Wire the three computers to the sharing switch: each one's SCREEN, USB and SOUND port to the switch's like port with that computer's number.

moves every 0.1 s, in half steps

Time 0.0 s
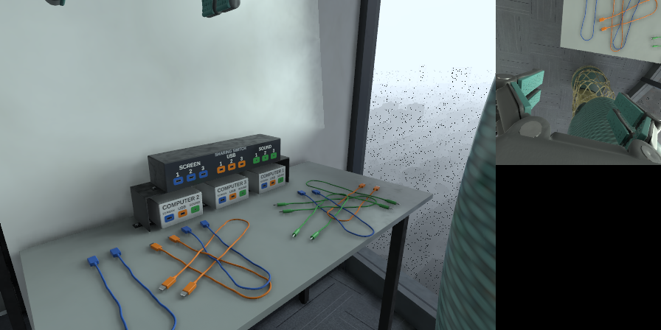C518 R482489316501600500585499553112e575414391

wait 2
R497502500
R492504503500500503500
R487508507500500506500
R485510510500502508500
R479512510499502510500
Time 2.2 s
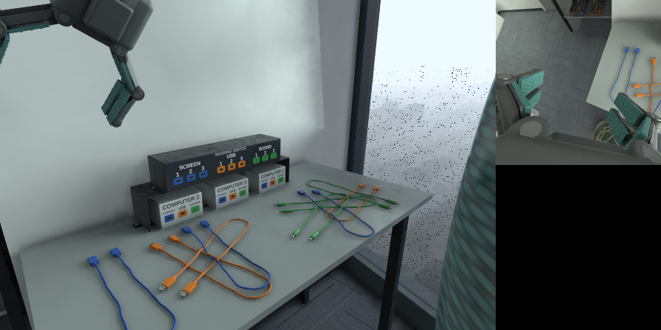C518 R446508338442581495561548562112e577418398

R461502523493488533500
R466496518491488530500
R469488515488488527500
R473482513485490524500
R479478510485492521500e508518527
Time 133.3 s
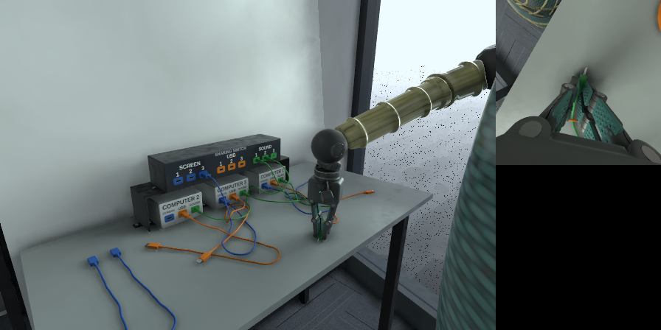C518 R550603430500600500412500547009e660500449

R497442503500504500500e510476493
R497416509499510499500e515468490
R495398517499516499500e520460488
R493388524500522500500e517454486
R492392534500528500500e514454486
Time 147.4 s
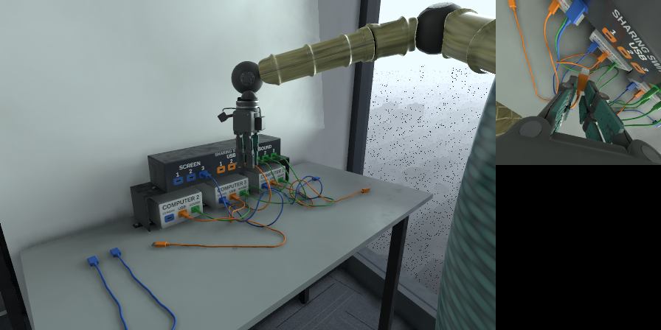C518 R501563461499600500546500589015e618478450

R528506563500552500500e518500501
R522518552500542500500e510510504
R513532541500530500500
R503538531501520499500
R491530530501512499500
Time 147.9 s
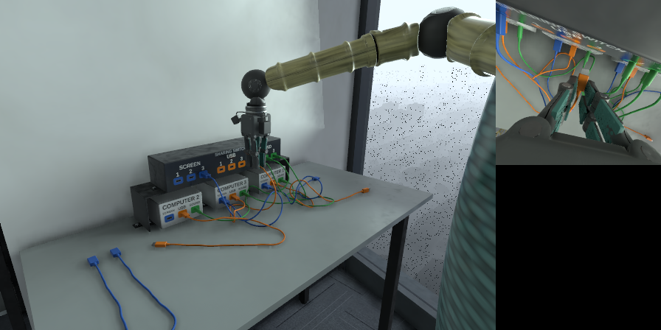C518 R506569474500600500575500566015e620480451

R488518521
R492506509
R497500500501500501500
hold
hold
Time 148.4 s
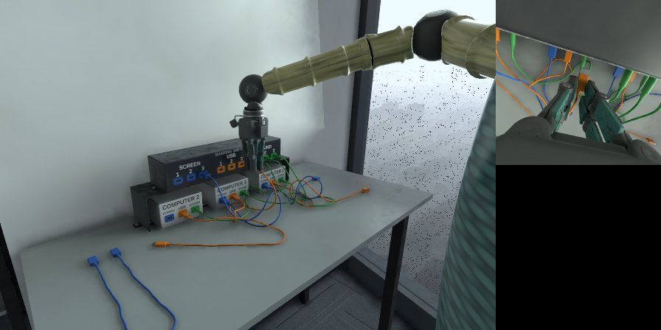C518 R505572477500600500576500565015e618482451

hold
R500498500
hold
hold
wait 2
R492502506
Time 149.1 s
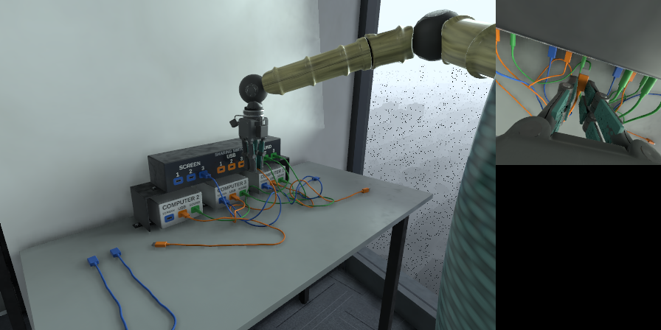C518 R504572477500600500576500565015e618482451

R485502513500498500500
R485502516e484512502
R489500514
R490498510
R492498509
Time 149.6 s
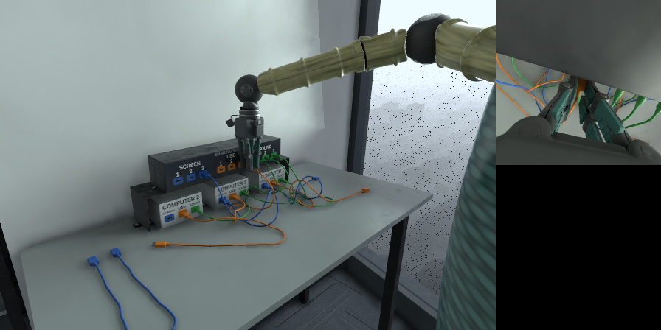C518 R501572481500600500576500565015e614483451

R493500507
hold
hold
R486500514
R478498523
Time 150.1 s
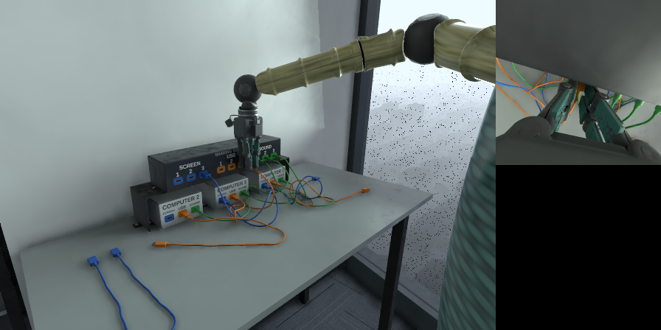C518 R501572482501600499576500565015e612484451

R479498522
R485500516
R492500511
R494500506
R496500504
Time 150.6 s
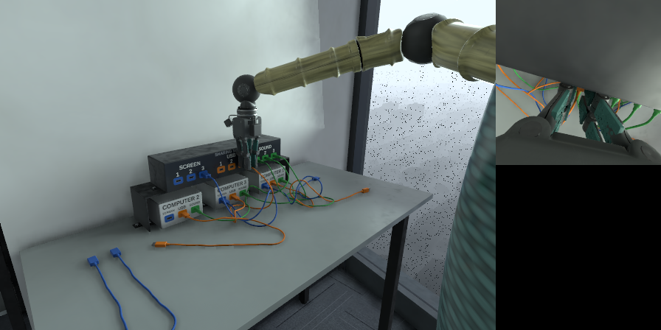C518 R500572482501600499576500565015e611483451

hold
hold
R496498501503500503517
R499496499
R503480494e516496501
R508464486501498501500
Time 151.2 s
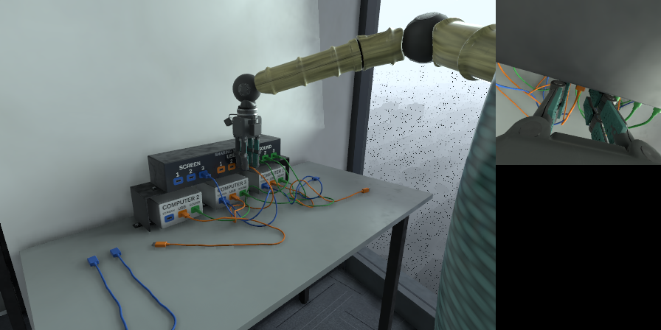C518 R500570482500600500576500565032e613483451

R501460473500494500500
R484466459500488500500
R459480444500480500500e472490495
R441494429500472500500e453496494
R428500419500466500500e439498491
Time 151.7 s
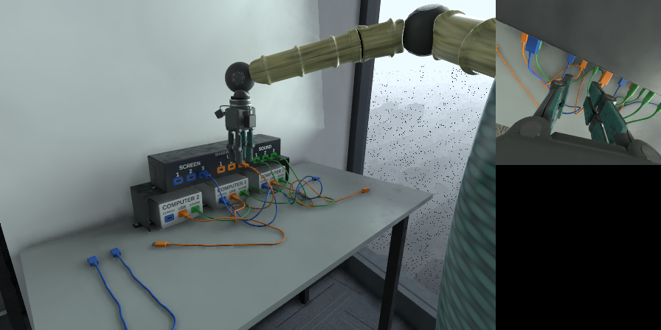C518 R493563469499600500565500576032e609478449

R421500412500464500500e431500488
R419500408500464500500e426502487
R421502409500462500500e426504484
R424512412500462500500e425510483
R426528415500466500500e425520483
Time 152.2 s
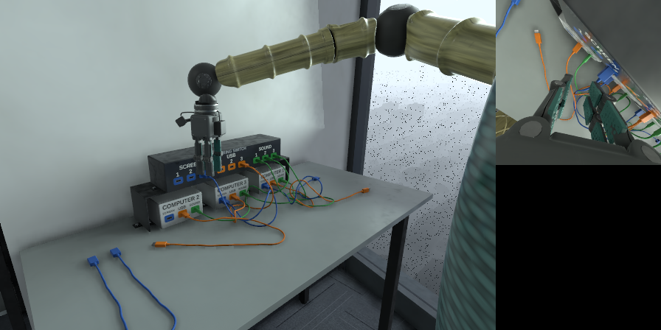C518 R471565445500600500535500594032e589479445

R432552423500470500500e425530483
R439574433500472500500e429542484
R448586441500476500500e436548485
R452590446500478500500e442552485
R458584451500480503500e449552487
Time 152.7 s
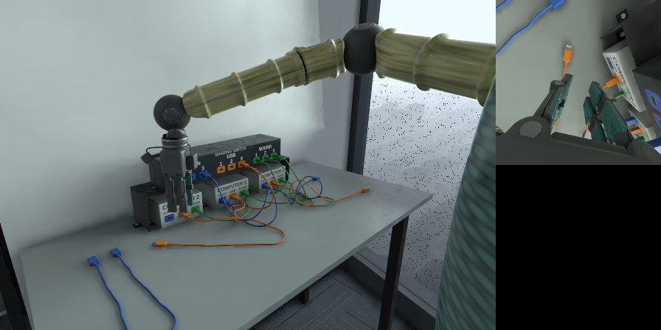C518 R455584427501600500510500600032e569491441

R463572458500482503500e457546487
R474554469500488500500e463534486
R481536479500492500500e474522489
R490516490e490512496
R499506496
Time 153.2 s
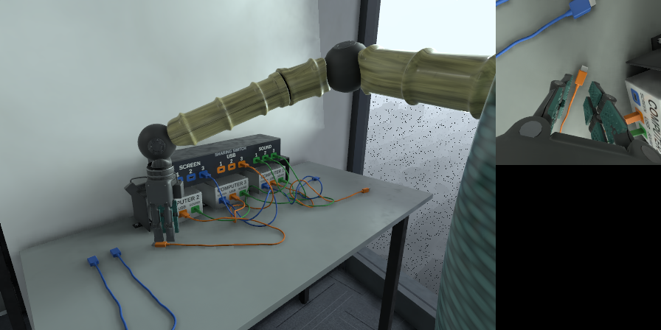C518 R448598420501600500499500600032e560499438

hold
hold
hold
R501514499501504501497
R503528497501510501497
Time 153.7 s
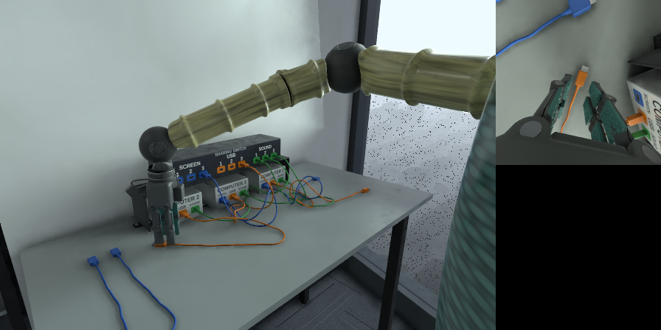C518 R449600419500600500501500600029e560500438

R501532499500508500497
R500526500
R500514500
hold
hold
hold
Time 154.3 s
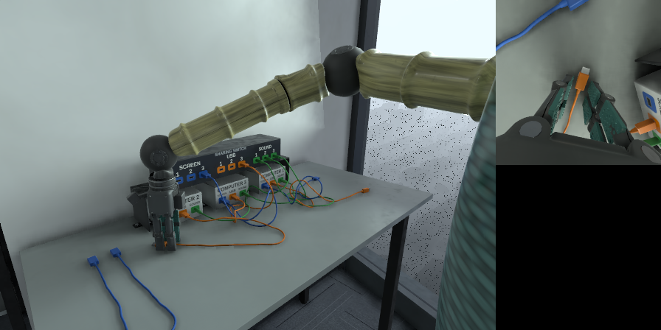C518 R449604419500600500504500600029e559502437

hold
R501504499501500501490
R501504499501500501490
R500504500500500500471
hold
hold
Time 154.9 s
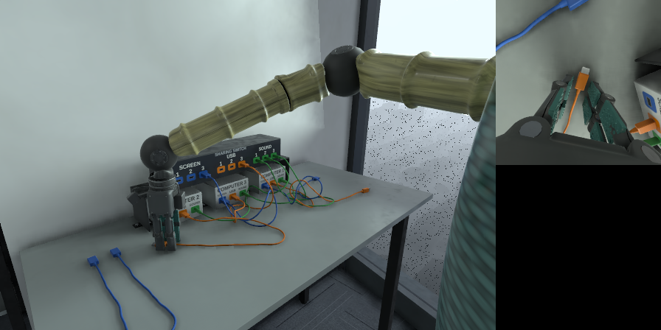C518 R449604419500600500504500600029e559502437

hold
R500504500
hold
R500494500e506500503
R500476500e506494503
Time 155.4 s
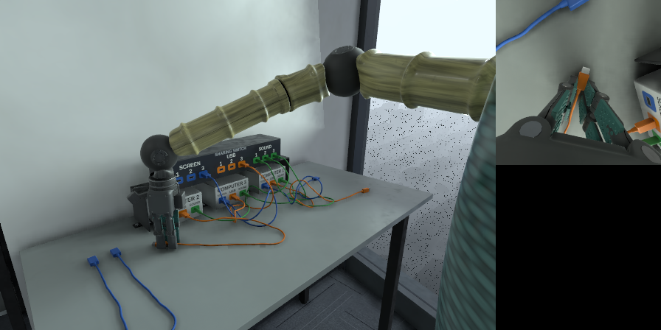C518 R449603419500600500504500600015e559502438

R507450507500504500500e517472505
R522430518500510500500e531456511
R534416531500516500500e546450516
R545412540499520499500e557450519
R550410549499524499500e561446517
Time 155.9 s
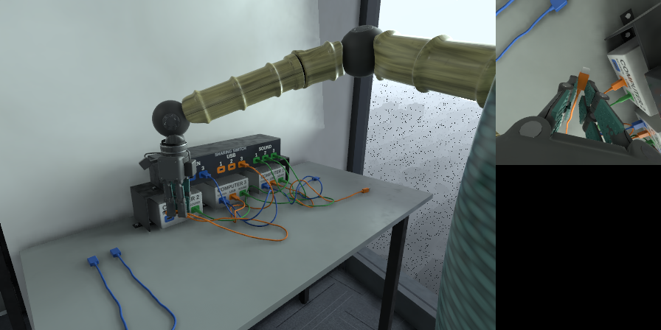C518 R457582427500600501517500599015e570490441

R552408550499524499500e567444514
R557416556500526500500e570450514
R568430563499530499500e577458516
R575452572499534499500e578470517
R579474576499538499500e581482517
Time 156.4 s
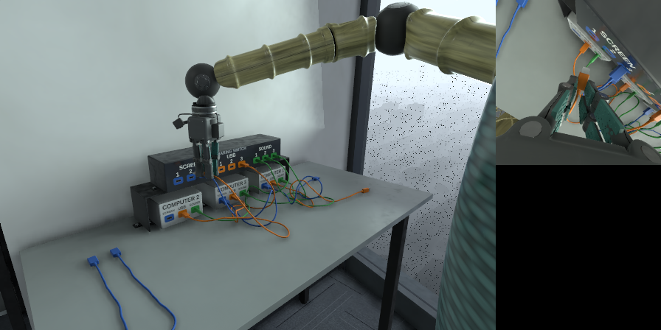C518 R475564444500600500545500589015e590478445

R582490579499540499500e581490517
R583496581499540499500e578494514
R578504575500536500500e571500513
R568512565501532499500e560506510
R549522550501524499500
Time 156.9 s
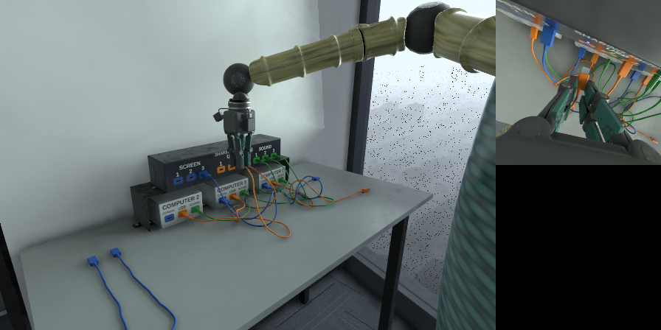C518 R496565464500600500572500569015e611477449

R529534533500514500500
R510534524500508500500
R495526523
R488516519501502499500
R492506509
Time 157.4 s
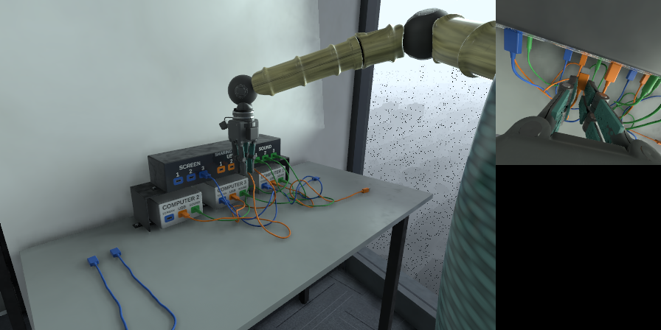C518 R497572470500600500576500565015e611481450

hold
hold
hold
hold
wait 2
R499498499
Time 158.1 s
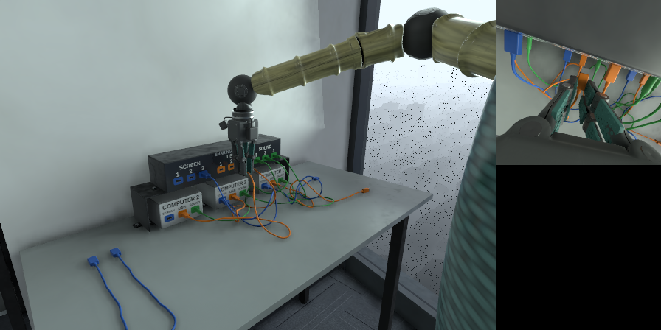C518 R497572470500600500576500565015e611481450

hold
hold
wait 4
R493500507
R486500514e487512502
R486500514
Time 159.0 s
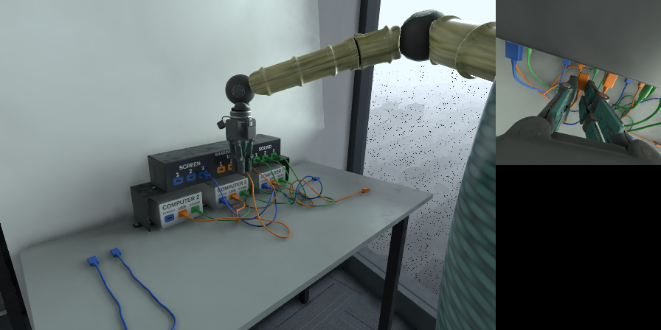C518 R495572472500600500576500565015e609482450

R489500511
R492500511
R492500509
R494500506
hold
hold
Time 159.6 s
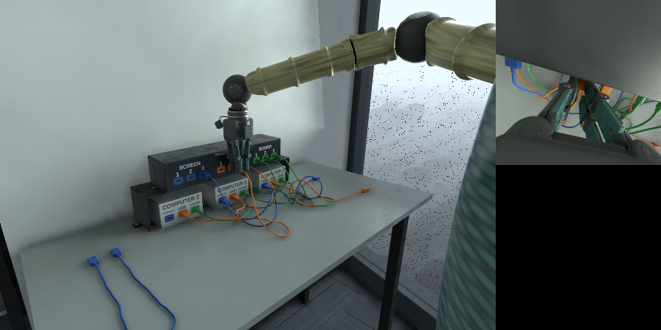C518 R493572474501600499576500565015e607483450

R489500514
R481500523
R483500517501500501500
hold
R493500510
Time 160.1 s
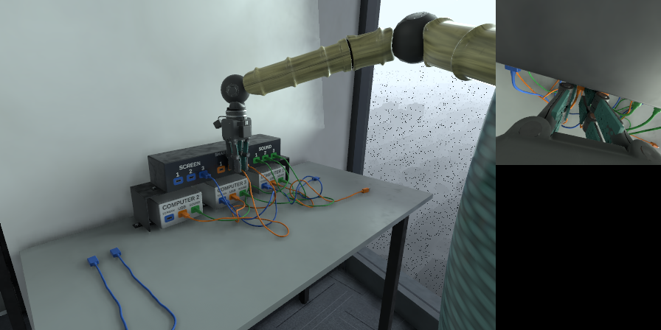C518 R492572475502600498576500565015e604483450

R497500506
R497500503
hold
hold
R497500500501498501517
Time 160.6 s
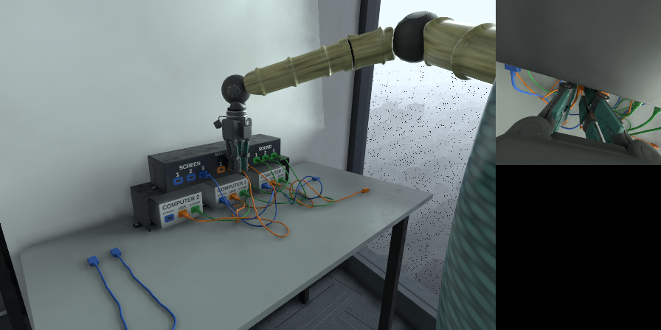C518 R493572475501600499576500565015e605482450

R499496499e509506503
R504480493
R508466486
R498458473
R481466462500502500500
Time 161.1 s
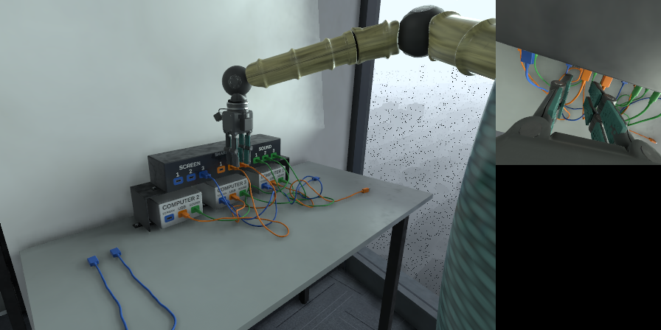C518 R492565471500600500576500565032e607479449

R457480450e467486491
R435494437500502500500e446496490
R421500426500504500500e432496484
R414500419501504501500e420494479
R412504418501504501500e418498476
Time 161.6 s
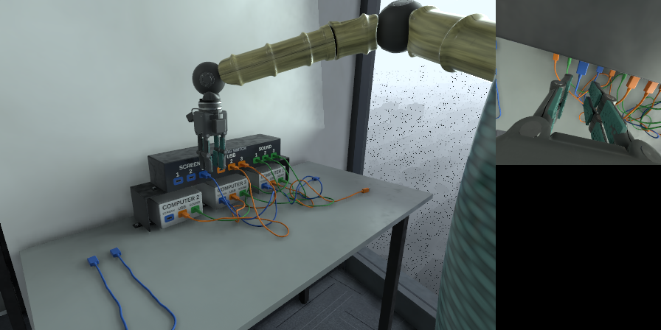C518 R473563453500600501578500563032e592477445

R414510419e418500473
R415524421499502501500e418510473
R417536422500504503500e416518472
R420546425e417526470
R421552426501504501500e416530466
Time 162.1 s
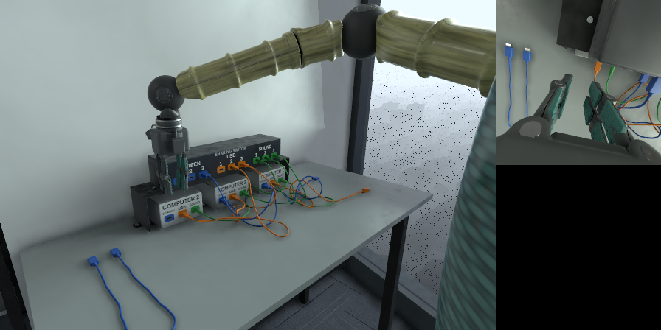C518 R450573431499600501580500560032e568480437

R422554428e416534463
R422554428500502503500e419536460
R425556428500504503500e422538457
R428556433e424540455
R437556442501502501500e433542457
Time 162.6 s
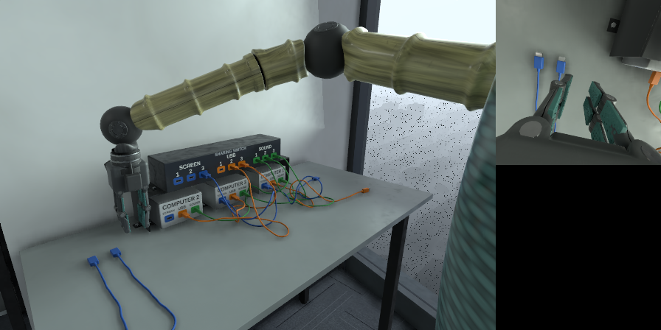C518 R429588412499600502581500558032e545490426

R447554451501502501500e444544463
R464546465
R477534478
R490516490
R497504497
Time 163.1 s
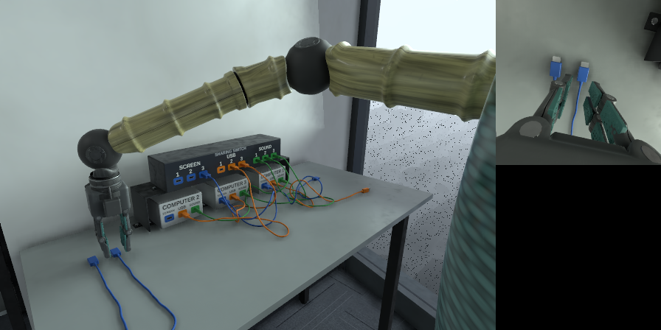C518 R421597405499600502582500557032e535499419

hold
hold
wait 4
R501500501
hold
hold
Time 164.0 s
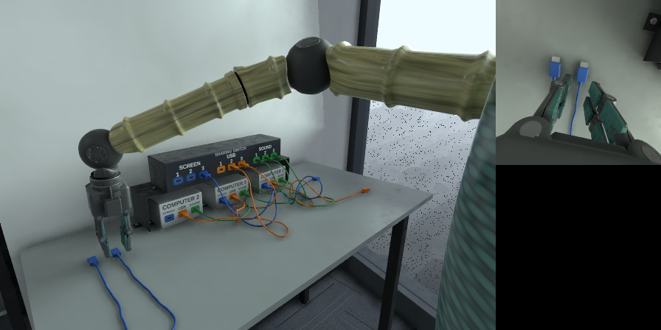C518 R422597406498600502582500557032e535498419

hold
R501504501500492500500
R506510503500484500500
R506518503501484501500
R503524503501490501500
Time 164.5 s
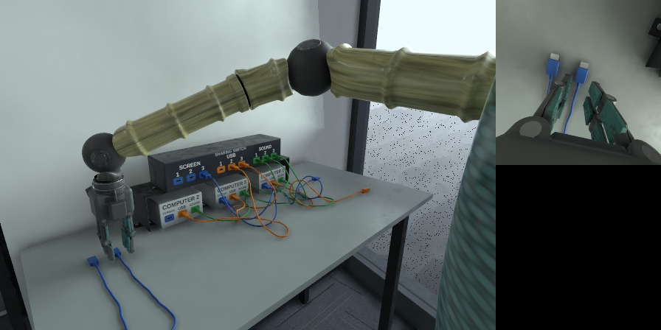C518 R422600406498600502576500565032e536499420

R501528499500494500500
R501526499e496522501
R500516500
hold
hold
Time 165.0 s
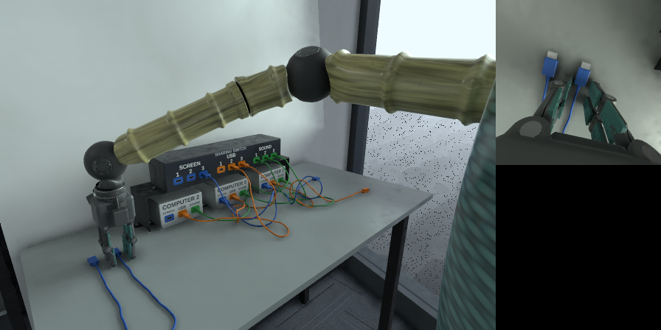C518 R423604406498600502575500567032e535503420

hold
hold
R500506500501500501468
hold
hold
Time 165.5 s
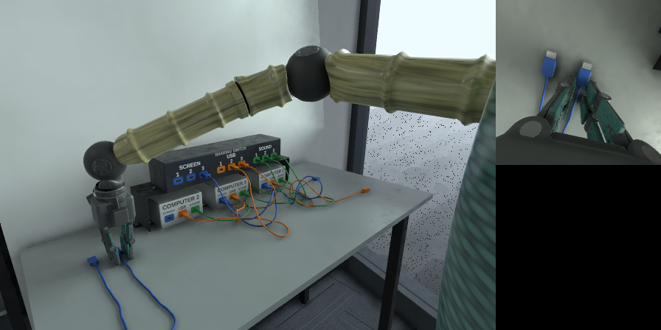C518 R423604406498600503575499567018e535503420

hold
hold
hold
R499494499
R499476499
R509454506
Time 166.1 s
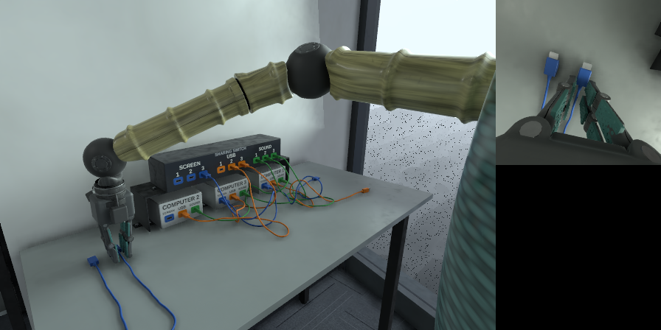C518 R423601406498600503575500567018e535501420

R526442517501502501500e531462522
R546446530503502503500e552456536
R564460543504502504500e569450544
R569474544504502504500e571458544
R560486536504500504500e560472536
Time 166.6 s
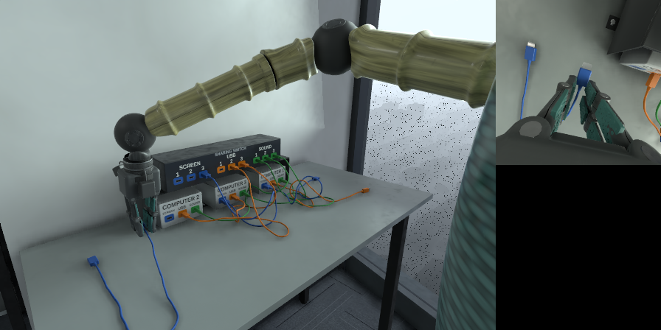C518 R438589416494600507576500565018e550489429

R549496530504500504500e546482528
R543502528
R547508532504502501500
R557516539506502503500e550490526
R554528536504502504500
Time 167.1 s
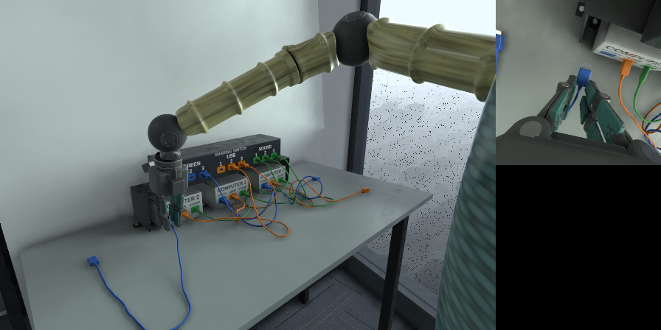C518 R452592425491599511576500565018e563484436

R543542530503502503500
R520542525
R499530527503500500500
R490514521e497518503
Re500512503
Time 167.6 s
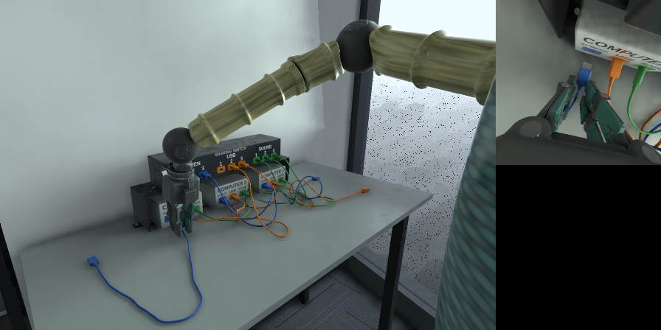C518 R455600431490599513577500564018e567488439

hold
hold
hold
R500500500
hold
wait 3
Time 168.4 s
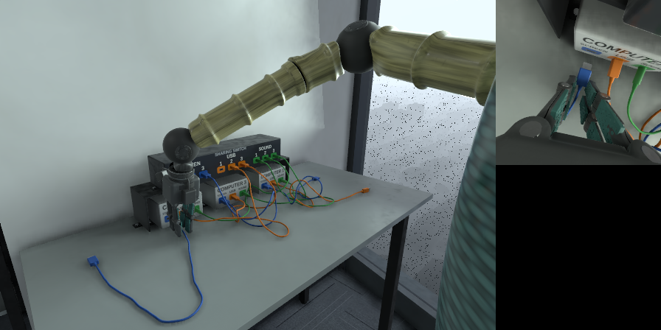C518 R455600431490599513577500564018e567488439

hold
hold
R492502509500498500500
R485502519500496500500
R485502519
R489500514
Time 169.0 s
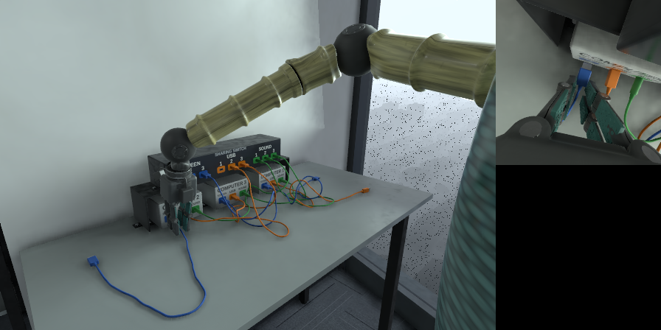C518 R452600435490599512576500566018e566490439

R490498510
R492498509
R490498510
hold
hold
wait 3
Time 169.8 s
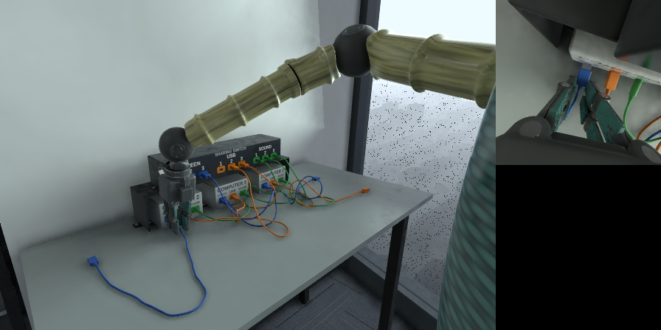C518 R452600435491599512576500565018e565490438

R497500503
R504500496
hold
R503500497
R500500500
